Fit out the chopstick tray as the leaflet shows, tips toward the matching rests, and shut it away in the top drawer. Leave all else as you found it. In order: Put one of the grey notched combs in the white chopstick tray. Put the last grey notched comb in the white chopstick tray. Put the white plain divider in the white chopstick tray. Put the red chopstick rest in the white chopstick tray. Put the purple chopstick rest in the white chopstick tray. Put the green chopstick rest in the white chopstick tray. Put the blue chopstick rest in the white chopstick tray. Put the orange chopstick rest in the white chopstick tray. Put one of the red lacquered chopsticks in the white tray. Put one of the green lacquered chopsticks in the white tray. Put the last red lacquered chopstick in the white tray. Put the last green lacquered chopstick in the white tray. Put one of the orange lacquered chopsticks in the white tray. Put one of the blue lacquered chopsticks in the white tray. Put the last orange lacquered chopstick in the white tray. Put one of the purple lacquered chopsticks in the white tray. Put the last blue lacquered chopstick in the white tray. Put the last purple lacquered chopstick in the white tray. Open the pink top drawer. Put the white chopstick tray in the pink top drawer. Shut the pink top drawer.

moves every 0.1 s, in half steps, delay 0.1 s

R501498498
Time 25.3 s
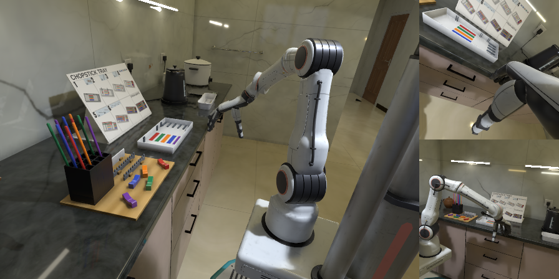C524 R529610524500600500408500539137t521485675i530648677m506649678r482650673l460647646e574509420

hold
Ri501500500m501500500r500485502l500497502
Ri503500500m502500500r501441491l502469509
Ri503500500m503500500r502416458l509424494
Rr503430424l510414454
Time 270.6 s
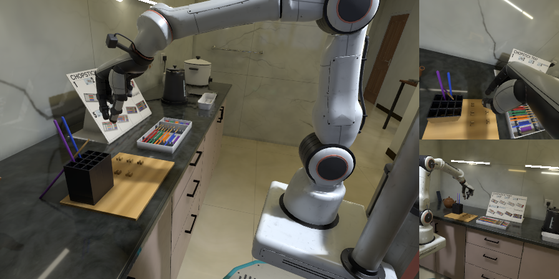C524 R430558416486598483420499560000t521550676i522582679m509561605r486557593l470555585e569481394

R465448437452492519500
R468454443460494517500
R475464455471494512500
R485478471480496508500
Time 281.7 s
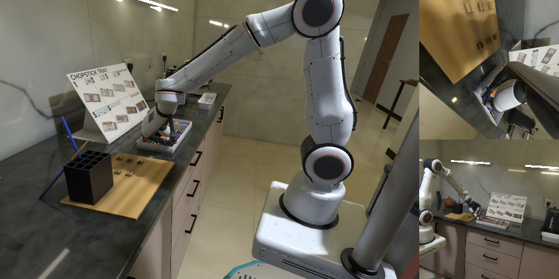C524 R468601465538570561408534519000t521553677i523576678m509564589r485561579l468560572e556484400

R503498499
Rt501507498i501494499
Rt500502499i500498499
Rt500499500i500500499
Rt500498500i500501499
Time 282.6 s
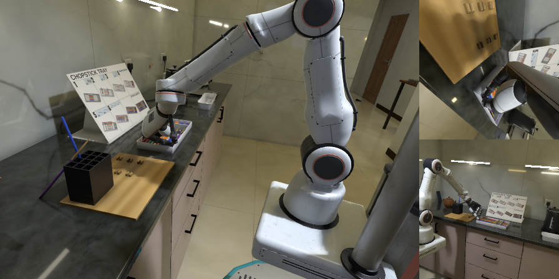C524 R468601465538570561408534519000t520550677i523579678m509564589r486561579l468560572e557484400

Rm500499507r500497509l502495506
Rm499498511r500498506l501499505
R501494498t500503499i500498500m499498512r500498511l501500509
R499468494t500506499i500497499m499499507r500500506l501500506
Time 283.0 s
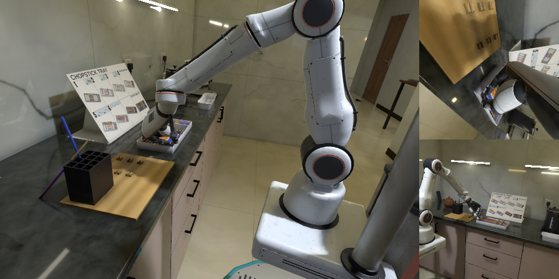C524 R468601465538570561408534519004t521548677i522584678m509562600r486558587l469556579e557484400

R493442488498504503500t500502500i500499500m500500504r500500505l501499505
R478432464490512512500t500503499i500498499m500500501r500500501l500500501
R465432441482522524500t500499501i500501501r500500501
R459436430478528531500t500499500
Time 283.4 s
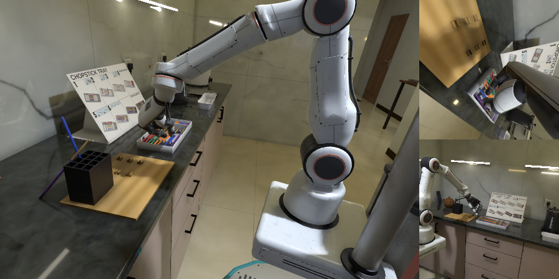C524 R465590459537575555407529523000t521552676i523581677m509562605r486557593l470555584e561483398

R458438429473532535500
R458442432471532536500
R463446435470534538500
R466448439470534538500
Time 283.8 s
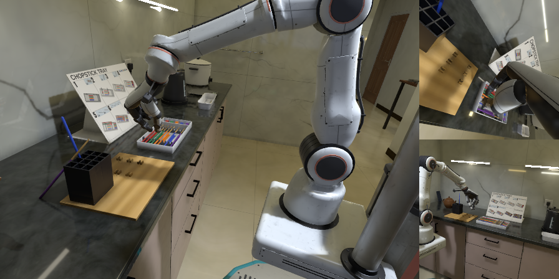C524 R455578443525592531409511540000t521551676i523583679m509562606r486557594l469556584e567481395

R466450442470534538500
R467450440470532538500
R472452441473532537500
R470454440473532537500
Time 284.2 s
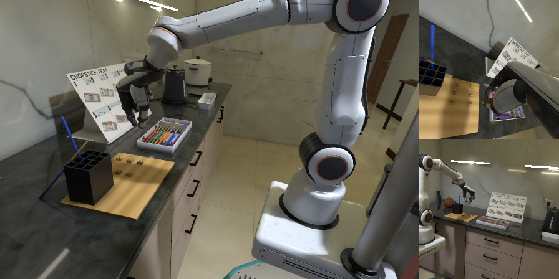C524 R446567428502600507421497561000t521551676i523583679m509562606r486557594l469556584e573480393

R469454437470532538500
R468454436470532538500
R466452432471532536500
R463450428473530535500
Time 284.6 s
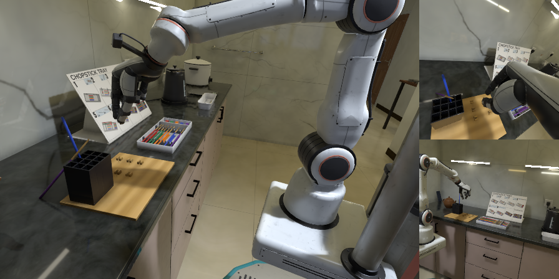C524 R437557413473596489441492580000t521551676i523583679m509562606r486557594l469556584e579480392

R463450428476528532500
R468458439481522526500
R476468453486514517500
R486484474492508509500
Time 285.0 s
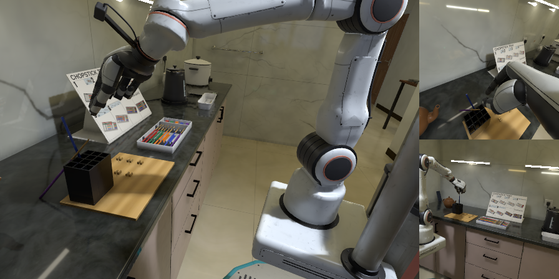C524 R429547398450585482459495591000t521551676i523583679m509562606r486557594l469556584e580480391

hold
hold
hold
R503498502
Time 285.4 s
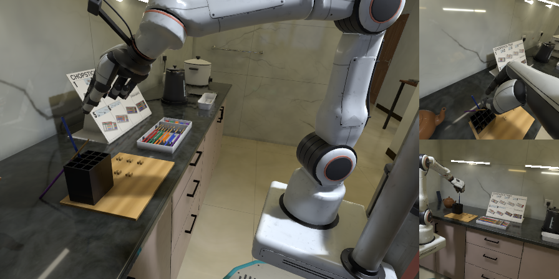C524 R427545396448583481461496592000t521551676i523583679m509562606r486557594l469556584e579480391

hold
R489500495
R462504485
R444512476
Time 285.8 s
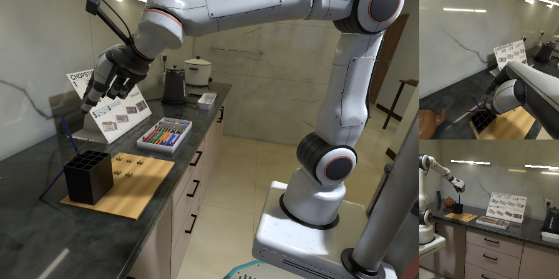C524 R425546395448583481461496592000t521551676i523583679m509562606r486557594l469556584e578480391

R443516474
R457518482
R481520492
R499522502
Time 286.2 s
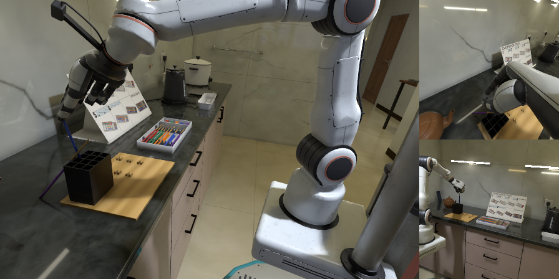C524 R415549390449584481461496592000t521551676i523583679m509562606r486557594l469556584e566481389

R507520504
R507518504
hold
hold
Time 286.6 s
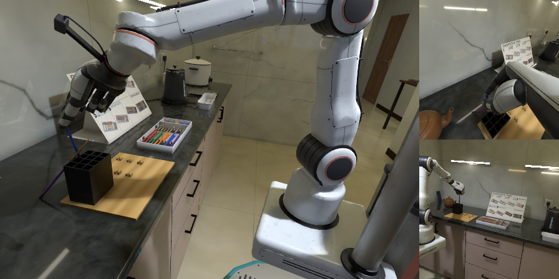C524 R414554391448583481461496592000t521551676i523583679m509562606r486557594l469556584e565482389

hold
Rt500504500i500494500
hold
Rt500504500i501493499
Rt501500500i500497499
